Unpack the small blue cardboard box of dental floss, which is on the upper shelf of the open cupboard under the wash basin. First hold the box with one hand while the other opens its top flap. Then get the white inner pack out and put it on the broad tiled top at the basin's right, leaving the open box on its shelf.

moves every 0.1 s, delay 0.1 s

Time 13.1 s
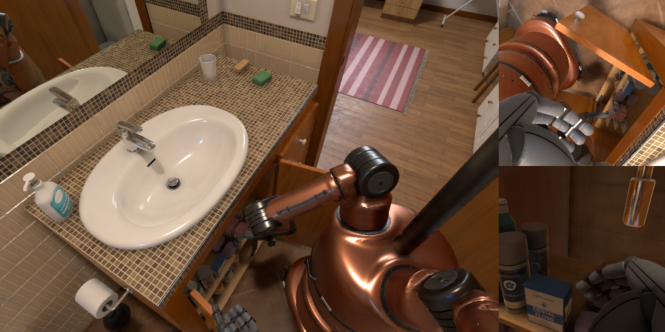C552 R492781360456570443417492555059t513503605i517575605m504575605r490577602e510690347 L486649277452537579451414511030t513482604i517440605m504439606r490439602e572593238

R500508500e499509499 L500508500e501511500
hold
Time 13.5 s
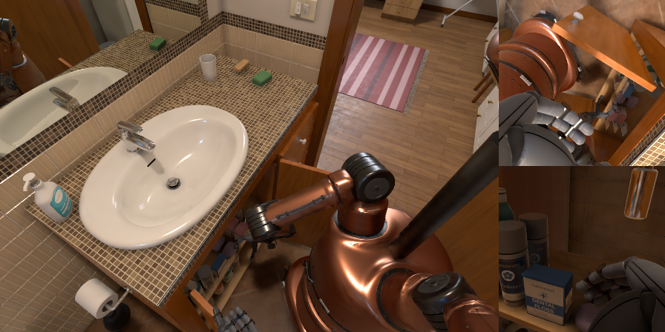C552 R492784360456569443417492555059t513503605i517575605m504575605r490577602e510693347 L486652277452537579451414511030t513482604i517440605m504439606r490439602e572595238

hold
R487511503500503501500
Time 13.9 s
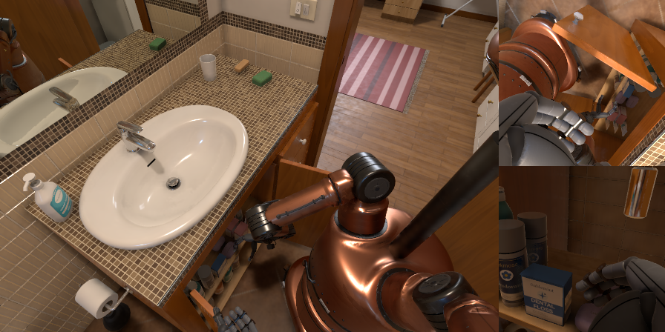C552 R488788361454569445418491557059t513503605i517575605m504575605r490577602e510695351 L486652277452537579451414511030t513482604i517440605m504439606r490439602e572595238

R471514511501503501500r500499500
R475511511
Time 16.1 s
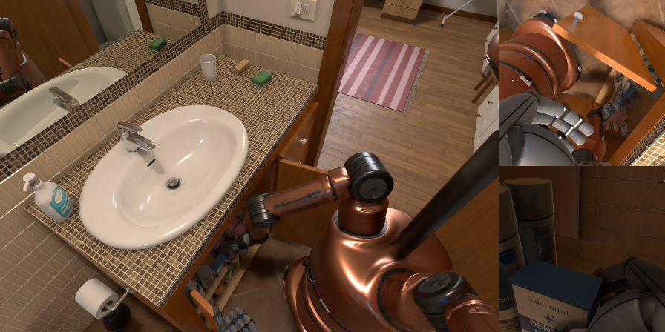C552 R467800358463570439415500552027t513520604i518559605m503559605r490559602e511698359 L486652277452537579451414511030t513482604i517440605m504439606r490439602e572595238

Rm500495499
Rt501520494
R501496500
R504492498
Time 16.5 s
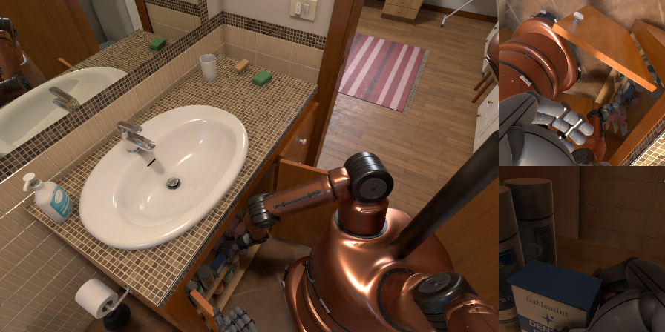C552 R468800359463570439415500552027t514519604i518559605m503559605r490559602e511697359 L486652277452537579451414511030t513482604i517440605m504439606r490439602e572595238

R514492492
R525493485
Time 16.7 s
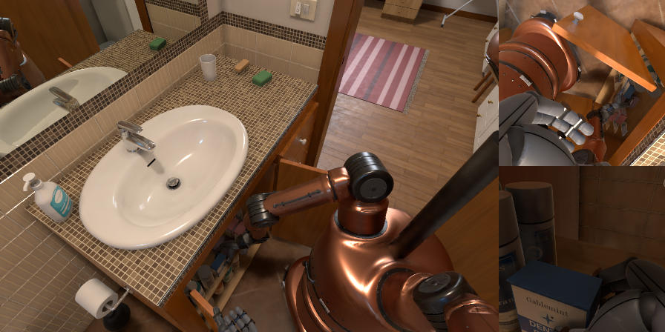C552 R469798358463569438415500552027t514519604i518559605m503559605r490559602e510695357 L486652277452537579451414511030t513482604i517440605m504439606r490439602e572595238

R529489481501500500500
R526483479502500499500
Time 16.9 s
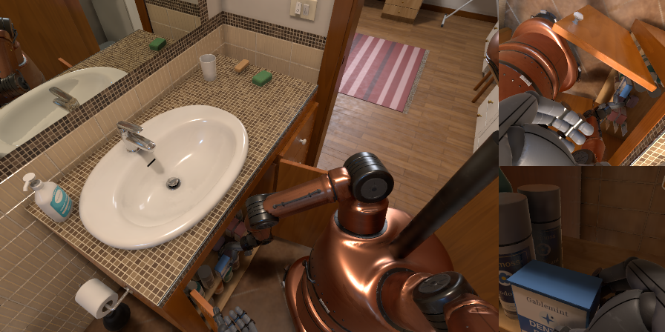C552 R475797354463570439415500552027t514520604i518559605m503559605r490559602e509693354 L486652277452537579451414511030t513482604i517440605m504439606r490439602e572595238

R517470477503501498500e491469477
R508459477504503497500e489454473
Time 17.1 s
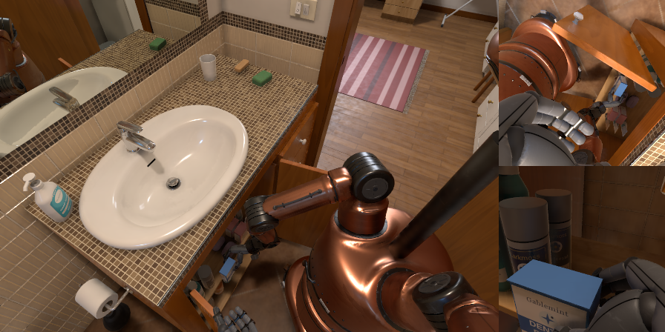C552 R480792349463571440415501553027t514519604i518559605m503559605r490559602e507687350 L486652277452537579451414511030t513482604i517440605m504439606r490439602e572595238

R503454477504503496500e491447474
R502453478504502496500e495445476
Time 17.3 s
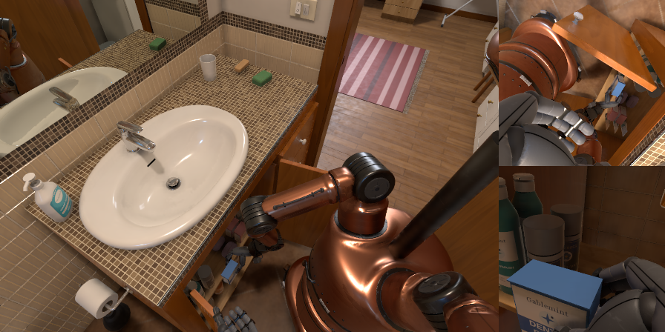C552 R481782344464574443416501555027t514519604i518559605m503559605r490559602e505676344 L486652277452537579451414511030t513482604i517440605m504439606r490439602e572595238

R502452478504502496500e499444479
R502452479504502496500e504443481 Le500500500
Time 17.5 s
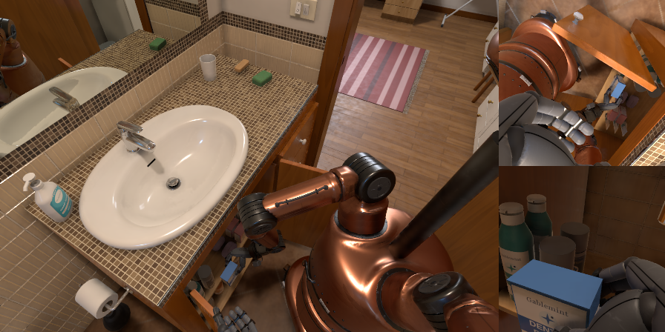C552 R482772339465577446417502556027t514519604i518559605m503559605r490559602e505664339 L486652277452537579451414511030t513482604i517440605m504439606r490439602e572595238

R502452480504502496500e508441483
R502452481504502495500e513441486
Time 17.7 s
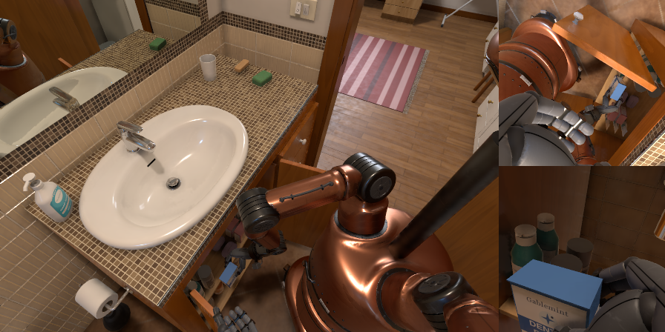C552 R482762334467579449418503558027t514519604i518559605m503559605r490559602e506651335 L486652277452537579451414511030t513482604i517440605m504439606r490439602e572596238

R502451482503501495500t500520494e518440488
R502449483503501496500e522440493
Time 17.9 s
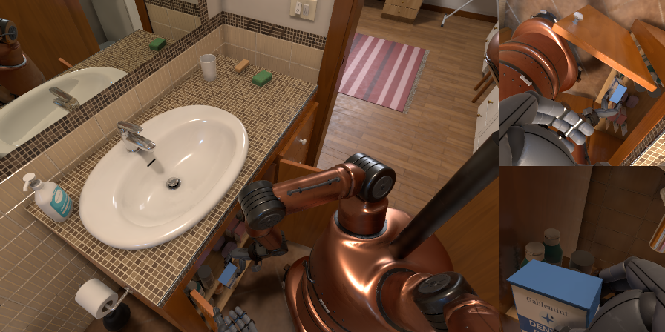C552 R483751330469582451419504559027t514519604i518559605m503559605r490559602e510638332 L486652277452537579451414511030t513482604i517440605m504439606r490439602e572595238

R501450484503501496500e526442498
R500450485502501496500e530443501
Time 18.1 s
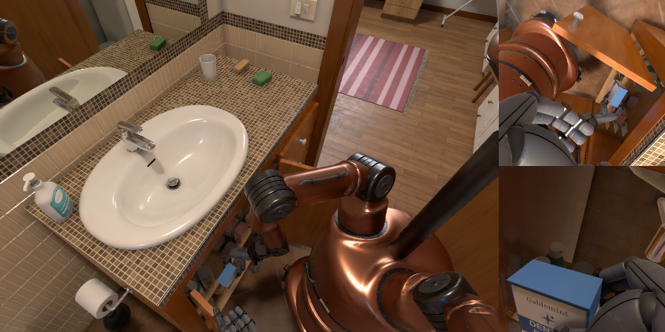C552 R484740327471584454420505560027t513519604i518559605m503559605r490559602e516625332 L486652277452537579451414511030t513482604i517440605m504439606r490439602e572595238

R500449487502500496500
R499448489502500496500
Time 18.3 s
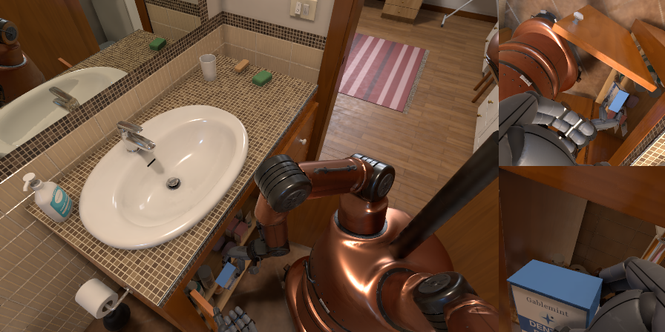C552 R484730324474585455420507560027t513519604i518559605m503559605r490559602e523612333 L486652277452537579451414511030t513482604i517440605m504439606r490439602e572595238

R497448492501500496500
R496447495500499496500 L500499502
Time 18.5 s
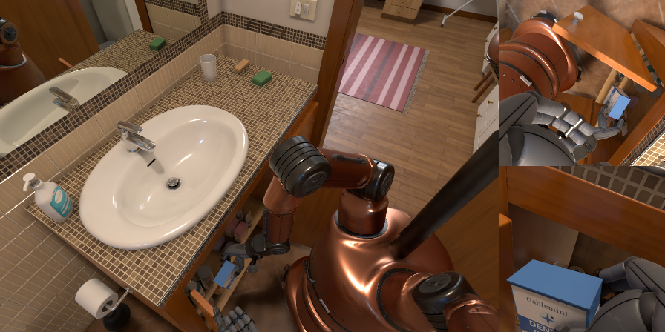C552 R484718322476586456421509560027t513519604i518559605m503559605r490559602e532602336 L486652277452537579451414511030t513482604i517440605m504439606r490439602e572595238

R494448499499498496500 L499499511
R492448502498498496500 L498498522
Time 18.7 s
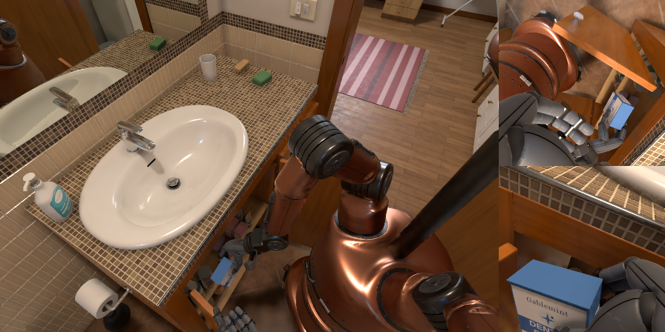C552 R483707321480587455420512559027t513519604i518559605m503559605r490559602e540593340 L486652278452537579451414511030t513482604i517440605m504439606r490439602e572595238

R490448505496496496500 L496497536
R488448507494495497500 L495496546
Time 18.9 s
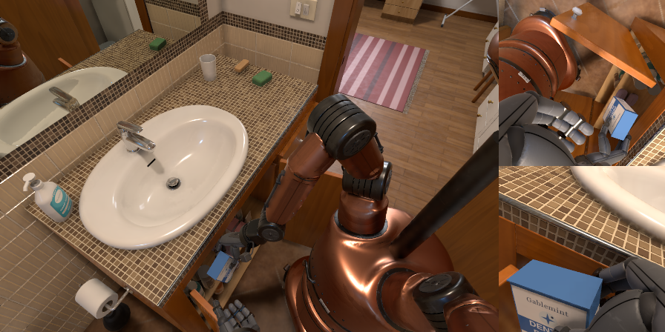C552 R482696322483586452420516557027t513519604i518559605m503559605r490559602e549587346 L486651283452538579451414511030t513482604i517440605m504439606r490439602e570595241

R486450510492494496500 L494497550
R485450512491493496500 L492498548
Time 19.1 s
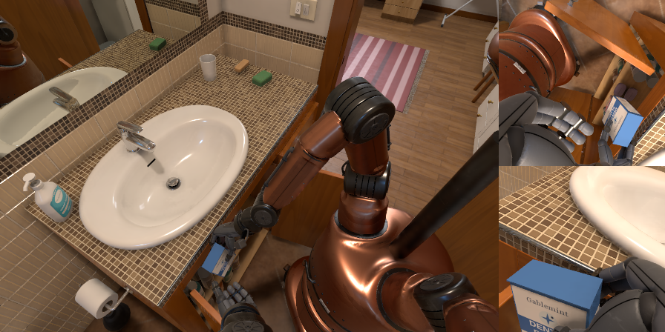C552 R479685323487584447418521553027t513519604i518559605m503559605r490559602e555584350 L485651294452538579451414511030t513482604i517440605m504439606r490439602e567594244

R485451514491492495500 L489501542
R487455514492493495500e510496517 L487504536
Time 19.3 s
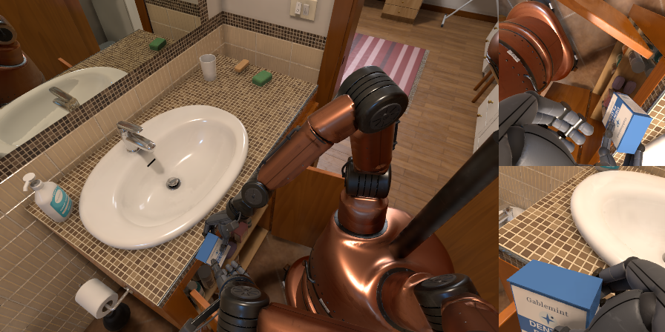C552 R476674326493580441416527546027t513519604i518559605m503559605r490559602e559582353 L483651304452538579451414511030t513482604i517440605m504439606r490439602e563595247

R492472509495496497500t499520494 L485507530
L485508525
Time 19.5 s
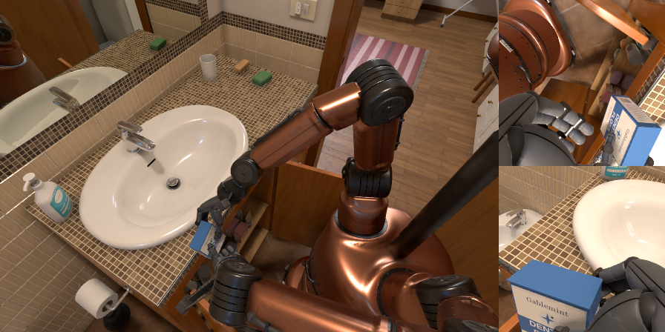C552 R474666329499577436415533541027t513519604i518559605m503559605r490559602e561581356 L480652312452538579451414511030t513482604i517440605m504439606r490439602e559597250

R500499500 L490505514500500501500
L497501504
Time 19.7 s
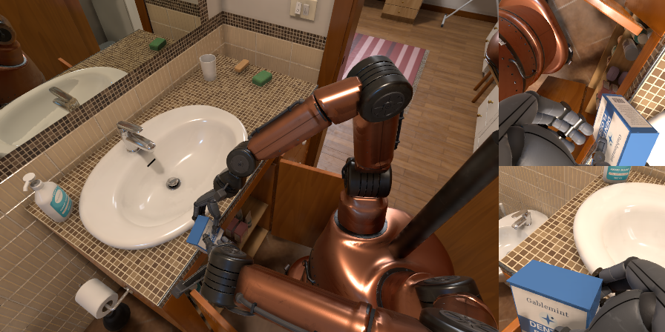C552 R474665329500576436415533540027t513519604i518559605m503559605r490559602e561581356 L477654317452538579451414511030t513482604i517440605m504439606r490439602e556598252

hold
hold
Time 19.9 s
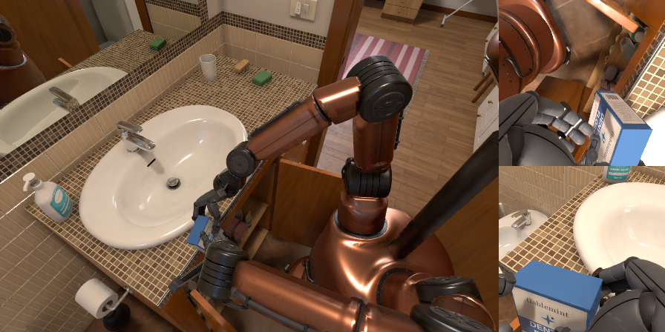C552 R474665329500576436415533540027t513519604i518559605m503559605r490559602e561581356 L477654317452538579451413511030t513482604i517440605m504439606r490439602e556598252

L499500500
L498500501
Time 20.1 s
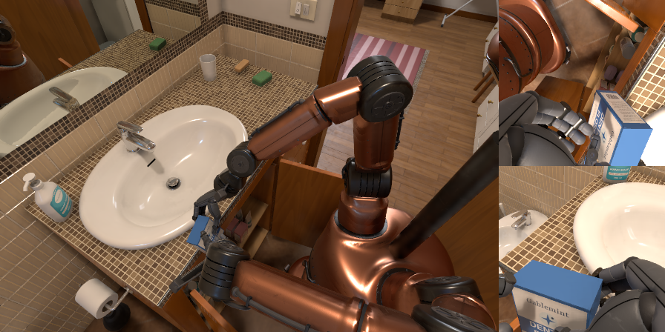C552 R474665329500576436415533540027t513519604i518559605m503559605r490559602e561581356 L477654317452538579451413511030t513482604i517440605m504439606r490439602e556598252

L497501502
L496502502
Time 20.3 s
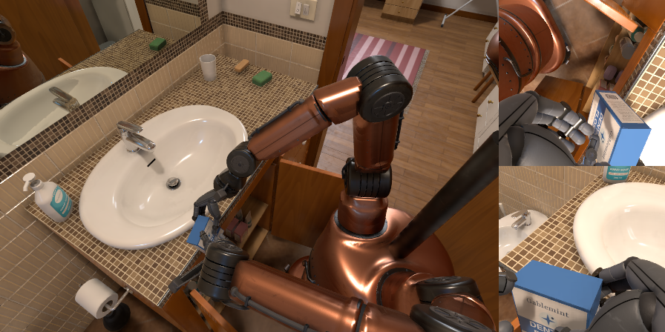C552 R474665329500576436415533540027t513519604i518559605m503559605r490559602e561581356 L476654317452538579451413511030t513482604i517440605m504439606r490439602e555598253

L495502502
L495501502
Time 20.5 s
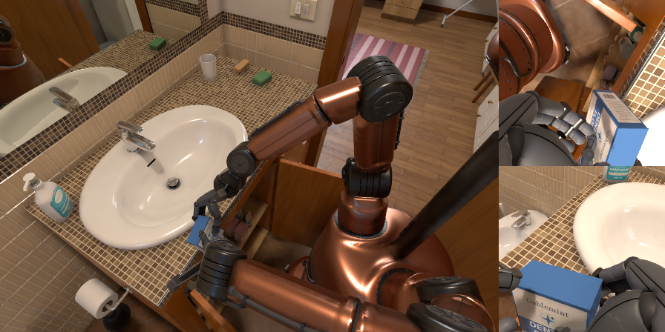C552 R474665329500576436415533540027t513519604i518559605m503559605r490559602e561581356 L475654318452538579451413511030t513482604i517440605m504439606r490439602e554599253

L495501502
L496502502
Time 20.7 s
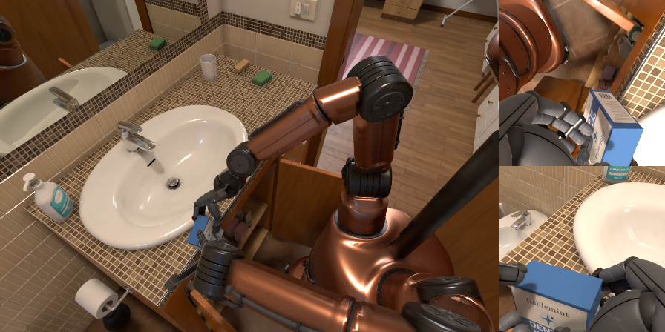C552 R474665329500577436415533540027t513519604i518559605m503559605r490559602e561581356 L474655318452538579451413511030t513482604i517440605m504439606r490439602e553600254

L496502502
L495502502e494506499
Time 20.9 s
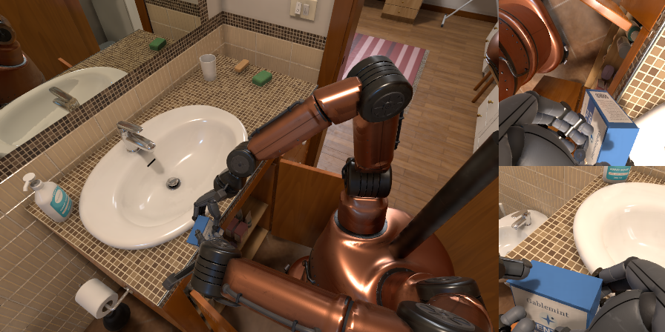C552 R474665329500577436415533540027t513519604i518559605m503559605r490559602e561581356 L473655319452538579451413511030t513482604i517440605m504439606r490439602e552600254

L495502502
L500499500
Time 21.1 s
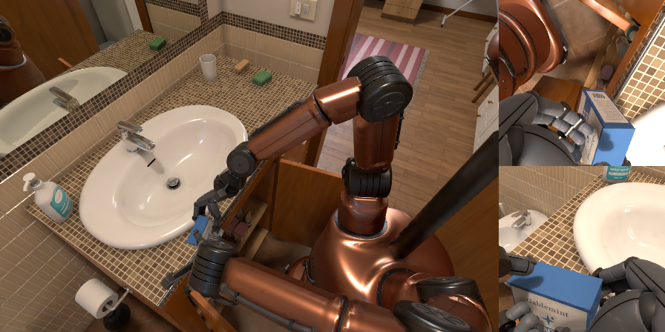C552 R474665329499577436415533540027t513520604i518559605m503559605r490559602e561582356 L472656319452538579451414511030t513482604i517440605m504439606r490439602e551602254

hold
L502499500
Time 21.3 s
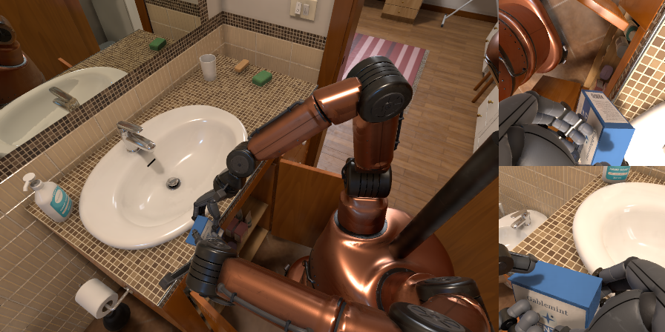C552 R474665329500577436415533540027t513520604i518559605m503559605r490559602e561582356 L472656319452538579451413511030t513482604i517440605m504439606r490439602e551601254

Rm501494498r501496499
hold
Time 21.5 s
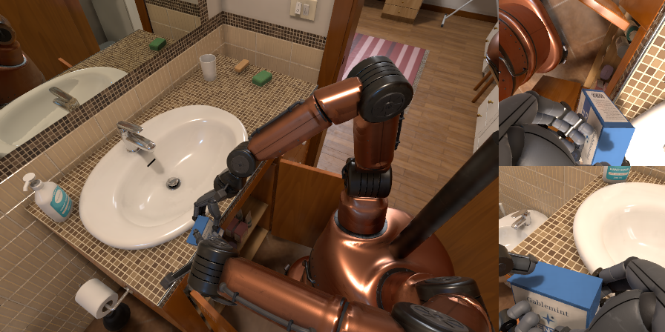C552 R474665329500577436415533540027t513520604i518559605m503559605r490559602e561582356 L473656319452538579451413511030t513482604i517440605m504439606r490439602e551601254

hold
L498495499
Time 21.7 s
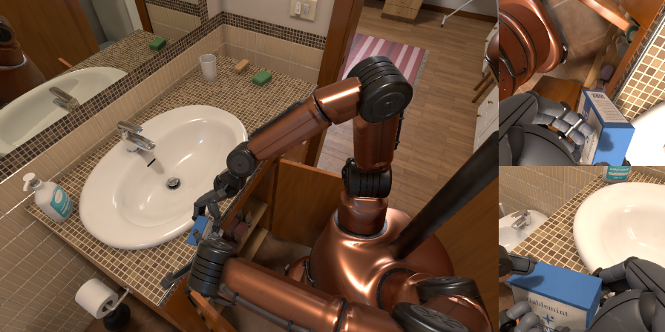C552 R474665329500577436415533540027t513520604i518559605m504559605r490559602e561582356 L473656319452538579451413511030t513482604i517440605m504439606r490439602e551601254

L496490499
L495488500
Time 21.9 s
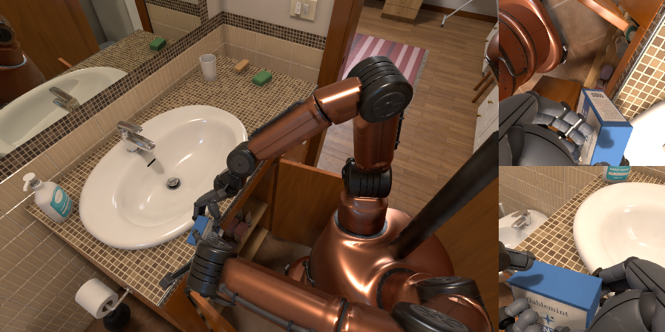C552 R474665329500577436415533540027t513520604i518559605m504559605r490559602e561582356 L472654319452538579451413511030t513482604i517439605m504439606r490439602e551601254

L495489500
L493491500499501498500
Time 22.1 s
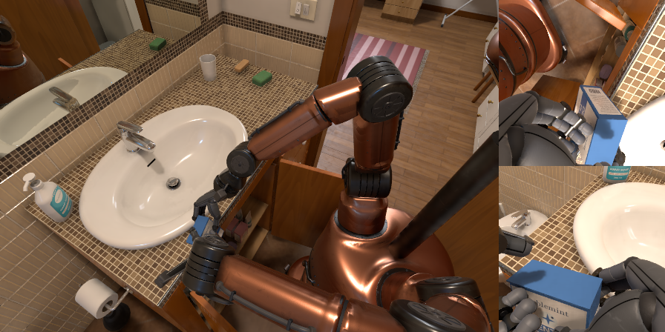C552 R474665329500576436415533540027t513520604i518559605m504559605r490559602e561582356 L470651319452538579451413511030t513482604i517439605m504439606r490439602e551601255

L491493502499501496500
L488494504499501497500
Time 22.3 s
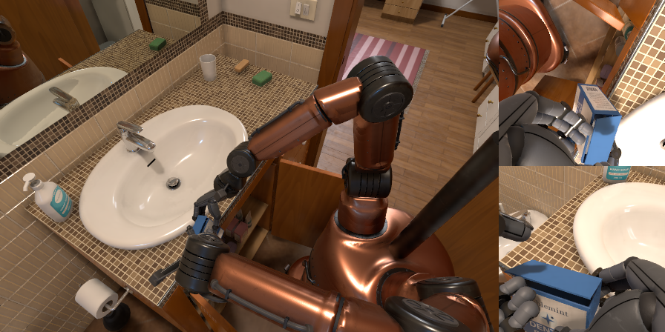C552 R474665329500577436415533540027t513520604i518559605m504559605r490559602e561582356 L469650319454540579449415513030t513482604i517439605m504439606r490439602e548603257

L485494504499500498500
L484496505499500498500
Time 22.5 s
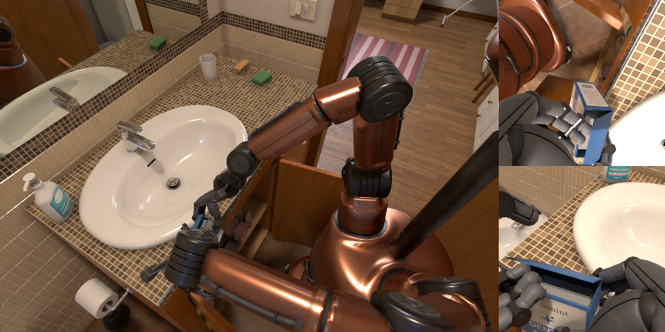C552 R474665329500577436415533540027t513520604i518559605m504559605r490559602e561582356 L465649320454541579448416514030t513482604i517439605m504439606r490439602e545605260

L484499506499500498500
L485502506
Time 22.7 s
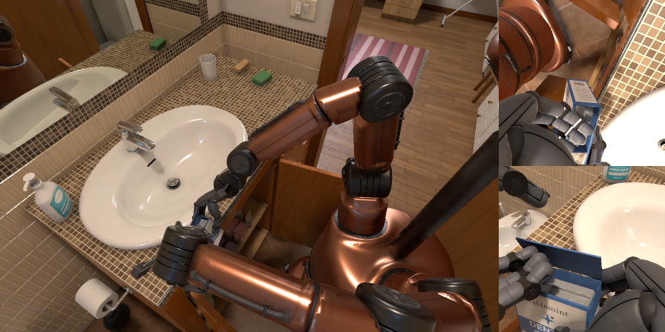C552 R474665329500577436415533540027t513520604i518559605m504559605r490559602e561582356 L462648322455543579446417514030t513482604i517439605m504439606r490439602e541608263

L488503506
L491503504
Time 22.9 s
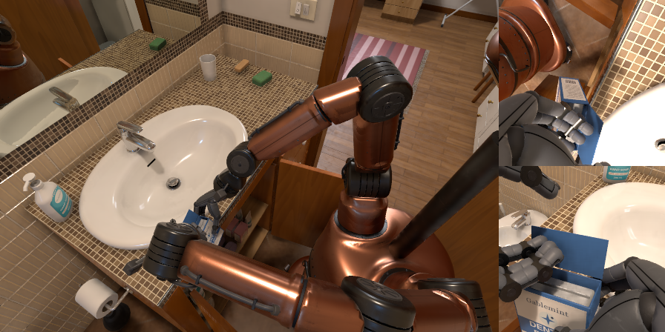C552 R474665329500577436415533540027t513520604i518559605m504559605r490559602e561582356 L459649323455543579446417515030t513482604i517439605m504439606r490439602e539611266

L495500502
L504488496502499504500
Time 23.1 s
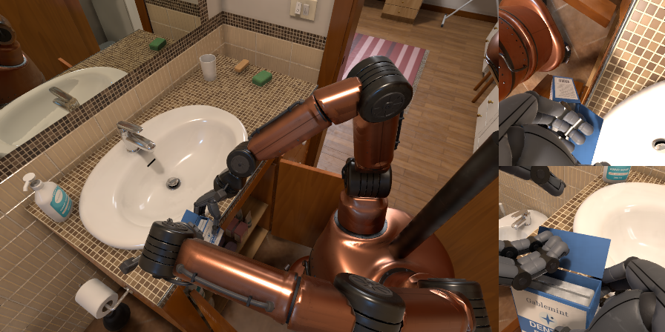C552 R474665329500577436415533540027t513520604i518559605m504559605r490559602e561582356 L458650323455543579446417515030t513482604i517439605m504439606r490439602e537612267

Rt500519495i499487496 L512476491503499507500
L512481492
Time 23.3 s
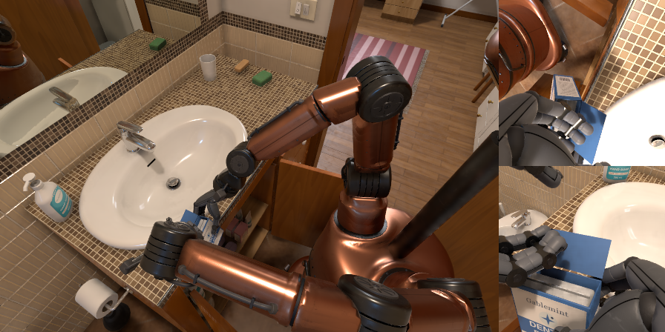C552 R474665329500577436415533540027t513519604i518559605m504559605r490559602e561582356 L460644322452539579450414512030t513482604i517439605m504439606r490439602e542607263

L505493497
L499500500500500500500
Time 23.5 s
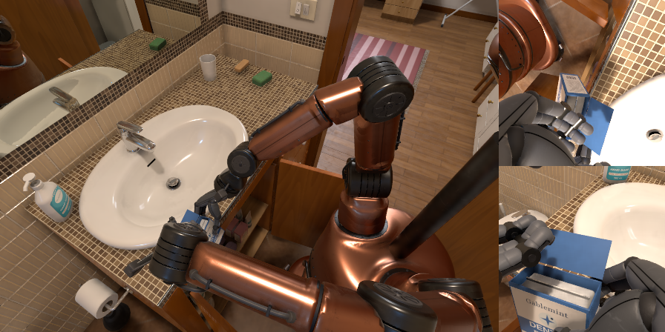C552 R474665329500577436415533540027t513519604i517558605m504558605r490558602e561582356 L461643321452538579451414512030t513482604i517439605m504439606r490439602e543606262

Rt501521494i499489497m500495498 L499500500
L502499499
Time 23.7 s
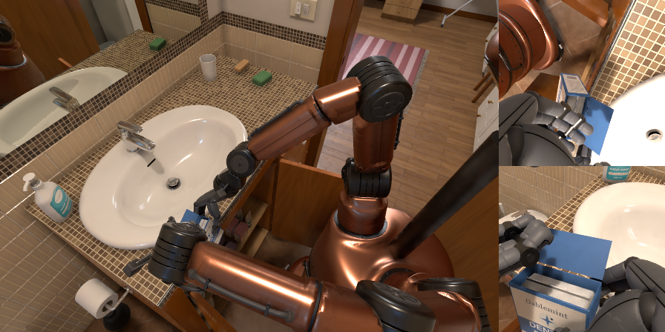C552 R474665329500576436415533540027t513519604i517558605m504558605r490558602e561582356 L461643321452538579451414512030t513482604i517439605m504439606r490439602e543606262

L506495493
R500499502 L510492484t500502500i500498500m500498500r500498500
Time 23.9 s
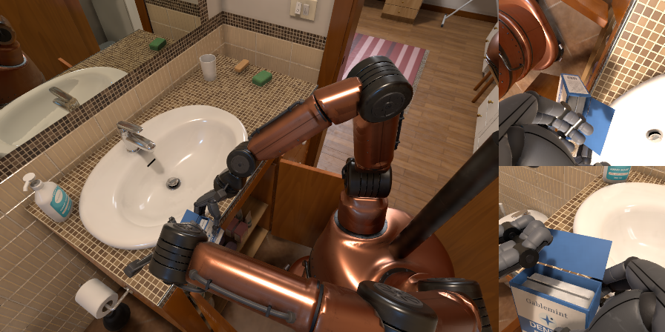C552 R474665329500576436415533540027t513519604i516558605m504558604r490558602e561582356 L462642320452538579451414512030t513482604i517439605m504439606r490439602e544605261

R498497510503500501500 L516489474
R496494521507500501500 L522489467t500505500i500495500m500495500r500495500
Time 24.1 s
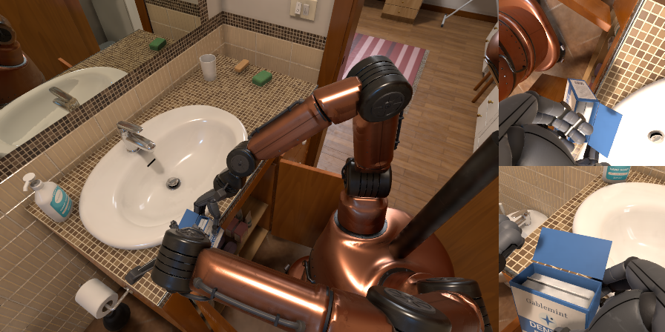C552 R473665331499578437415532541027t513519604i516558605m504558604r490558602e561581356 L465640314452538579451413512033t513483604i517438606m504438606r490438602e548603257

R494491534511499502500 L524495464
R492488544514499502500 L524504462t500505500i500495500m500496500r500495500
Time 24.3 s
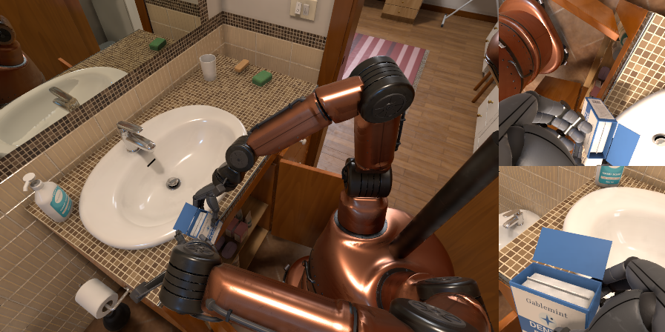C552 R472663338499582443414528543027t513519604i516558605m504558604r490558602e562581355 L470639306452538579451413511039t512486604i517435606m504435606r490435602e554599252

R493489548515499502500 L522512464t500507500i500493500m500494500r500493500
R494490549516499503500 L521517464t500505500i500496500r500495500
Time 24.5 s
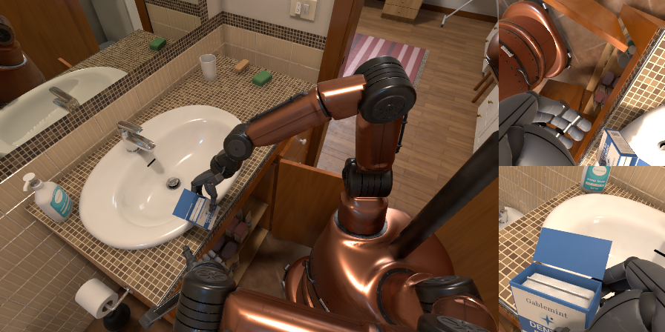C552 R471661349498588453413522545027t513519604i516558605m504558604r490558602e562581355 L475641298452537579451413511045t512489604i517432606m504432606r490431602e560597248

R496491550516499503500 L522519465t500510500i500491500m500490500r500491500e523496481
R497493550516499503500 L522519465t500505500i500496500m500495500r500496500e522497482
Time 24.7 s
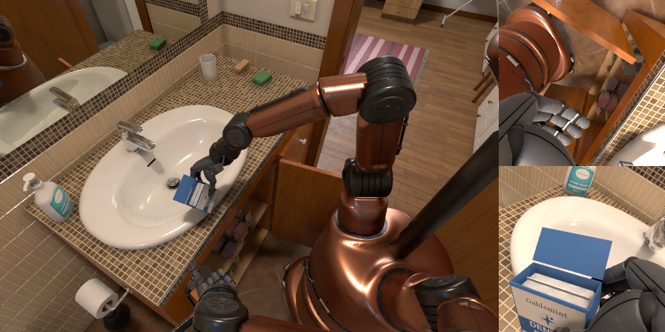C552 R470659360497593464412515546027t513519604i516558605m504558604r490558602e563581355 L479645290452537579451413511053t512493604i517428606m503427606r490427602e565596243

R498495549516500502500 L521518465t500512500i500489500m500489500r500489500
R498496550516500502500 L520517468
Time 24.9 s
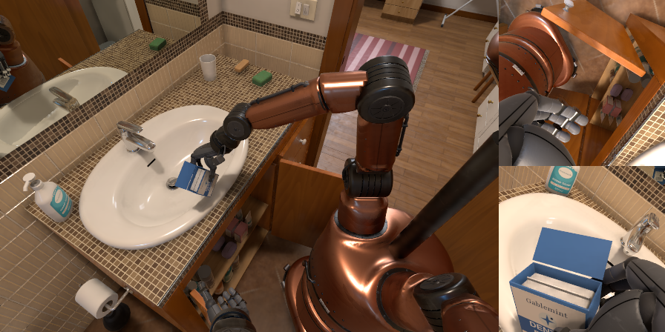C552 R470659372495597475412508547027t513519604i516558605m504558604r490558602e562581355 L484649282452537579451413511063t512499605i518423606m503423606r490422602e570595240

R499497550517500502500 L513511480
R500498550517500501500 L504503493
